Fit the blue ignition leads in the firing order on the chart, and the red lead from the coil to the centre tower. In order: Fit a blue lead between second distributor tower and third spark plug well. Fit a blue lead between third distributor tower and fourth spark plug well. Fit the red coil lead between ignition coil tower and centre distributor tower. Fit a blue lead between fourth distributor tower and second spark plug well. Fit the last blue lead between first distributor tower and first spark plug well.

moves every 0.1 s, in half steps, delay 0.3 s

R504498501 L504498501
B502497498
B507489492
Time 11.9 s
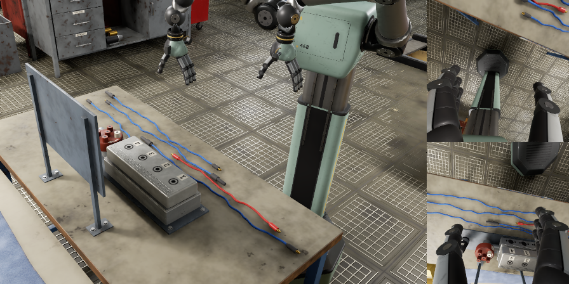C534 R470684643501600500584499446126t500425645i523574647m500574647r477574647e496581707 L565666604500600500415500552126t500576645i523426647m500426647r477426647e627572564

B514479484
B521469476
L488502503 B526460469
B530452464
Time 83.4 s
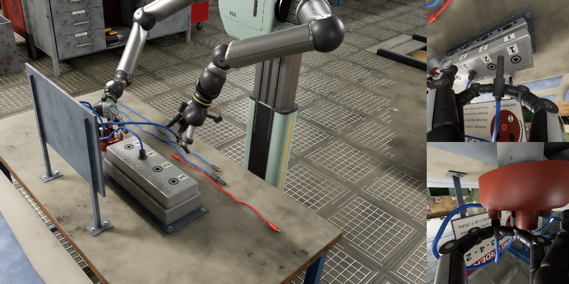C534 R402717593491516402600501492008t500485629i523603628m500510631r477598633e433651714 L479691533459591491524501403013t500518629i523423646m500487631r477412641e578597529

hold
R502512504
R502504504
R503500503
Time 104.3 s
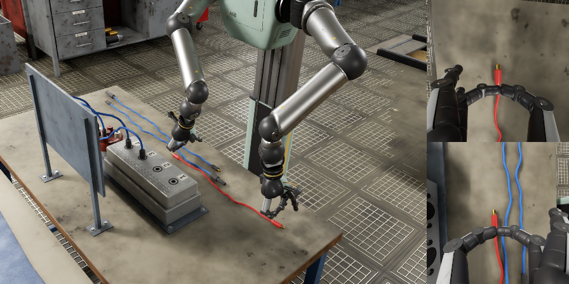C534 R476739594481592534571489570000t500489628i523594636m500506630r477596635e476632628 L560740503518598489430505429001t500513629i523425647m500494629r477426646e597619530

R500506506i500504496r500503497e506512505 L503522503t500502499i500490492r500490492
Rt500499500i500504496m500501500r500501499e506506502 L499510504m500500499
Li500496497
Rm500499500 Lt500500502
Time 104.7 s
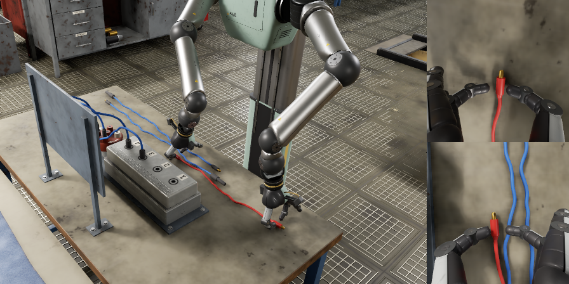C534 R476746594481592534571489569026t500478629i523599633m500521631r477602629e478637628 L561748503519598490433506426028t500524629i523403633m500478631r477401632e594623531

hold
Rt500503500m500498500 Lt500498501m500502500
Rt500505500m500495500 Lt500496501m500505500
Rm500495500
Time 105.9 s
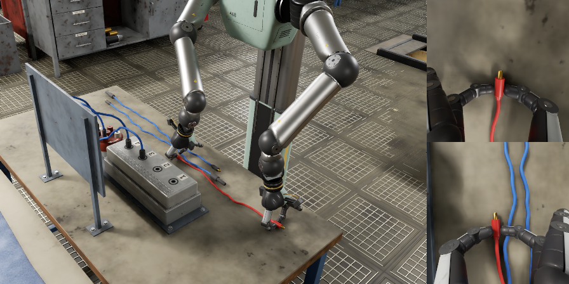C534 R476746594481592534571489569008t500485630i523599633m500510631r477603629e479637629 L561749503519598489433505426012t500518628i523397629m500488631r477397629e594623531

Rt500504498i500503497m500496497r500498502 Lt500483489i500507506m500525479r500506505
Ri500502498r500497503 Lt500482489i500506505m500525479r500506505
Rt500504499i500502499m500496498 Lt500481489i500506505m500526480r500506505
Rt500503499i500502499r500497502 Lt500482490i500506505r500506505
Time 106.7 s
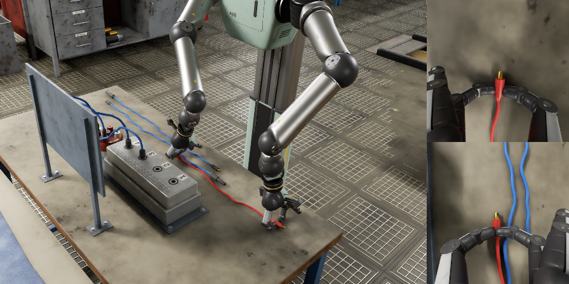C534 R476746594481592534571489569000t500488627i523599633m500503628r477599632e478637629 L561749503519598490433506426007t500515627i523408638m500490629r477402633e594623531

R503464500t500504499m500495498r500497502 L498464506t500484491i500503502m500526481r500508505
R507454498t500502499i500498501m500497499r500494504 L495454509t500488493i500504502m500521486r500507504
R511446494t500501500i500499501m500499500e496458489 L492446512t500491495i500504502m500516490r500507504
R512446492t500501500i500501499r500496503e503448484 L488444514t500493496m500514492r500507504
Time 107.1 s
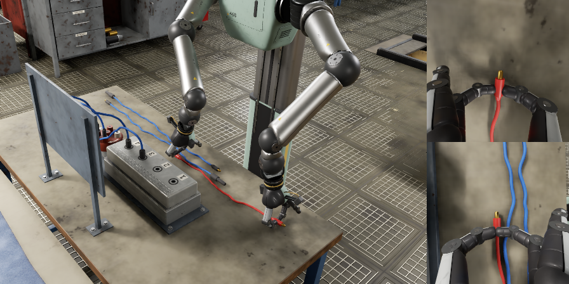C534 R476741594481592534571489569000t500489628i523595635m500503629r477596635e476634628 L561745503519598490433505426007t500515627i523412641m500490630r477409638e596621531

R511454494e506454487 L489452512500498500500t500491496i500503501m500515491r500507504
R508464497e507472492 L491464511
R504480501 L495480506t500492496i500503501m500514492
Ri500504497 L499492504i500504502r500501500
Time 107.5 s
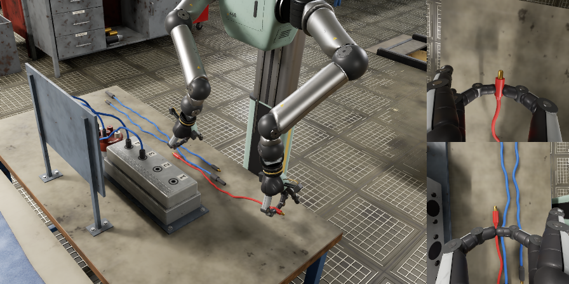C534 R478731592481592534571490569000t500489628i523592638m500504629r477591638e474624626 L559734505519598490433505426008t500516628i523417643m500490630r477417643e600616531

hold
Li500503501r500501500
R502498504 Lr500502501
Rr500501500
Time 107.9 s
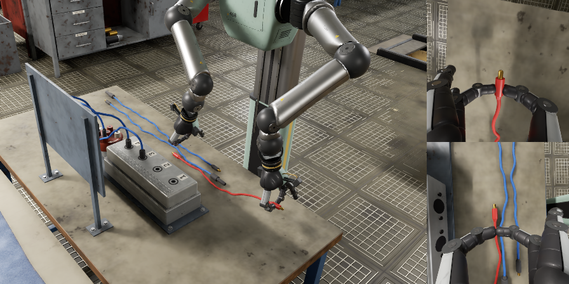C534 R479728591481592534571489569000t500489629i523593637m500504629r477590639e474622626 L558732506519598490434505425008t500516628i523421645m500490630r477420644e600615531

hold
L502498504
Rr500502498
Rr500504497
R502498504r500503498
Ri500502498r500499500
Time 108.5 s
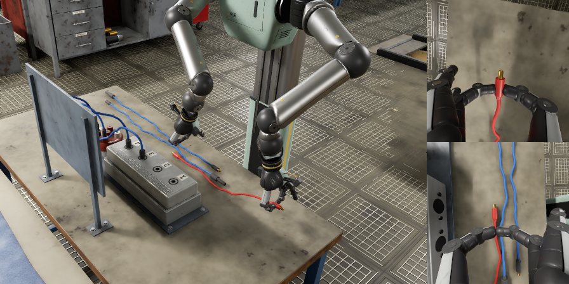C534 R479728591481592534571489569000t500489629i523594636m500504629r477592638e474622626 L558732506519598490434505425008t500516628i523423645m500490630r477422645e600615531

R498504506497502497500t500500499i500503497m500501500r500498501
R492512512492504493500t500495501i500504497m500508501r500503497
R489518519488504489500t500490501i500505496m500515501r500509493
R487520521486506485500t500489501i500510491m500515501r500509493
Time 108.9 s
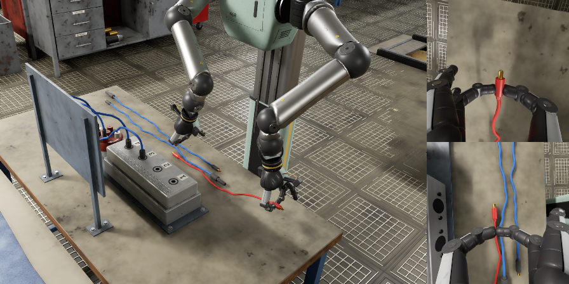C534 R479729591482592533572489569000t500489628i523593637m500504630r477592637e473622626 L558732506519598490434505425008t500516628i523423645m500490630r477422645e600615531

R487520521488506487500i500508493
R490518518489506488500
R495510512492504491500i500503498
R500502506t500499500i500504496r500501499
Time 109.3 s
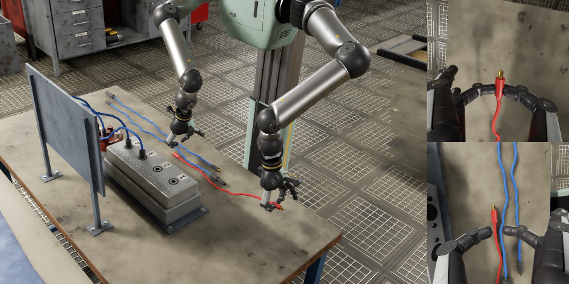C534 R476734595491596526573489567022t500479629i523598633m500519631r477601630e460623633 L558732506519598490434505425008t500516628i523423645m500490630r477422645e600615531

Ri500502498
hold
hold
hold
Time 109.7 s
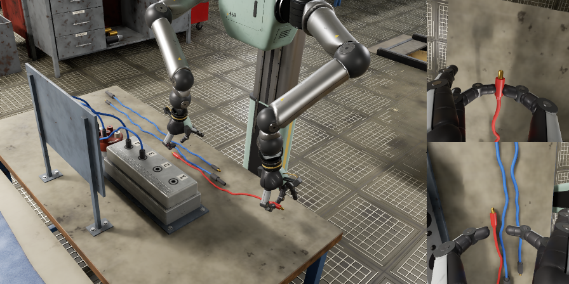C534 R476735596495597523574488566026t500477629i523602630m500521631r477602629e456624636 L558732506519598490434505425008t500516628i523423645m500490630r477422645e600615531

hold
R497498503
R497498503
hold
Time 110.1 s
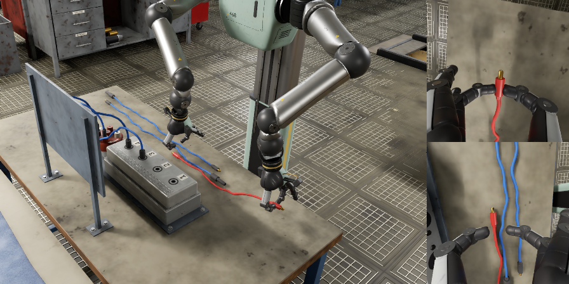C534 R476735596495597523574488566026t500477629i523602629m500521631r477603629e456624636 L558732506519598490434505425008t500516628i523423645m500490630r477422645e600615531

hold
R500520506
R500540506
R502550504
R502550504500500503500
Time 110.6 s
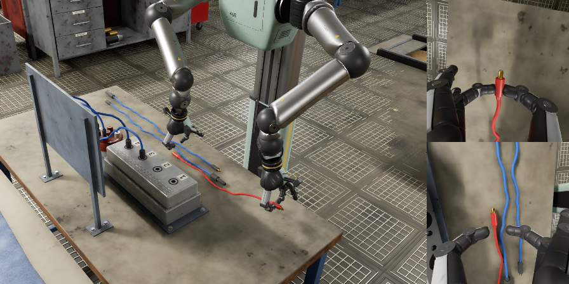C534 R475736596495597523574488566026t500477629i523602629m500521631r477603629e456625636 L558732506519598490434505425008t500516628i523423645m500490630r477422645e600615531

R503542505
R502528504
R500512503
hold
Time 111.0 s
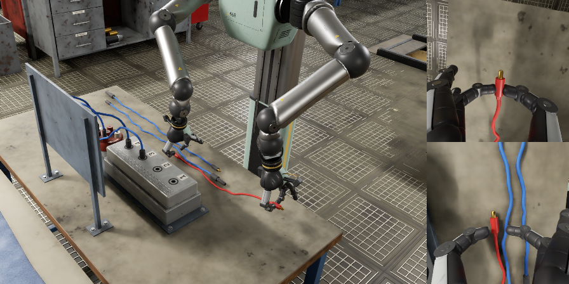C534 R476747596495597524574488566026t500477629i523602629m500521631r477603629e461632635 L558732506519598490434505425008t500516628i523423645m500490630r477422645e600615531

hold
hold
Rt500504500m500497501
Rt500505500m500496501
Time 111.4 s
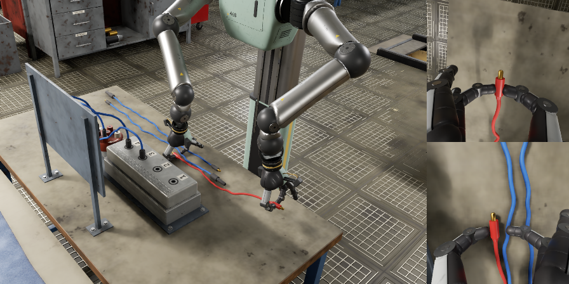C534 R476749596495597523574488566026t500477629i523602629m500521630r477603629e462633635 L558732506519598490434505425008t500516628i523423645m500490630r477422645e600615531

Rt500505500m500501501
Rt500504500
Rt500503500m500502501
Rt500503500
Rt500503500
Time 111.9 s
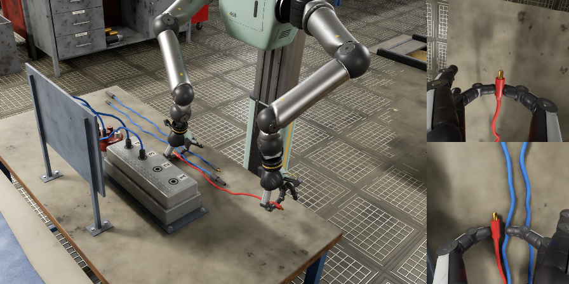C534 R476749596495597523574488566021t500482629i523602629m500520630r477603629e462633635 L558732506519598490434505425008t500516628i523423645m500490630r477422645e600615531

Rt500500499m500498500
Rt500505496i500496503m500488496r500496503
Rt500512491i500494505m500478488r500494505
Rt500498501i500501499m500502502r500501499
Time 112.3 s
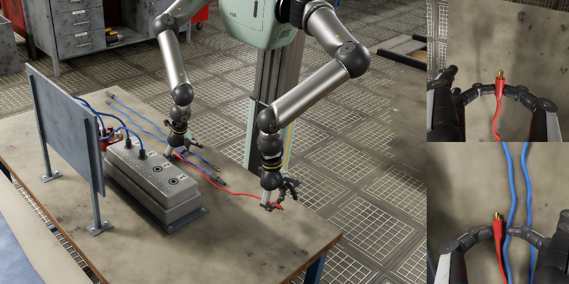C534 R476749596495597523574488566019t500484629i523602629m500521629r477603629e462633635 L558732506519598490434505425008t500516628i523423645m500490630r477422645e600615531

R500500503t500500501i500502498m500498501r500502498
Rt500507496i500499501m500486494r500498501
Rt500511494i500494505m500482491r500495504
Rt500512493m500481490r500495504
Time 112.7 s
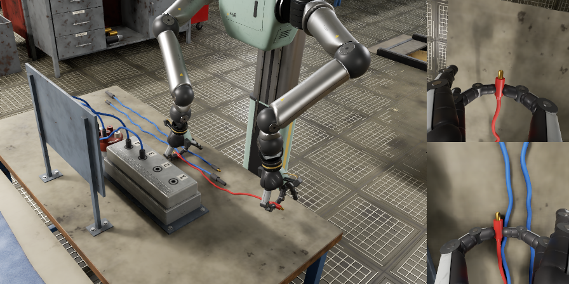C534 R476749596494597523574488566011t500486627i523600631m500515628r477600631e462633635 L558732506519598490434505425008t500516628i523423645m500490630r477422645e600615531

Rt500513492i500494505m500480489r500495504
R500496503i500493505m500479488r500494504
R500486503t500514491i500493504r500494504
R503472500t500515491i500496503m500477486r500494504
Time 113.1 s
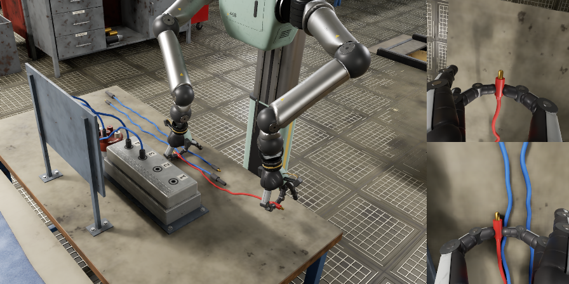C534 R476749596494597523574488566009t500487628i523596635m500514628r477596634e462633635 L558732506519598490434505425008t500516628i523423645m500490630r477422645e600615531

R505458497t500516490i500495503m500476485r500495503
R508450494t500517489i500495503m500475483r500495503
R511446494t500517488i500498501m500475482r500495503
R509448492i500498501m500474481r500495503
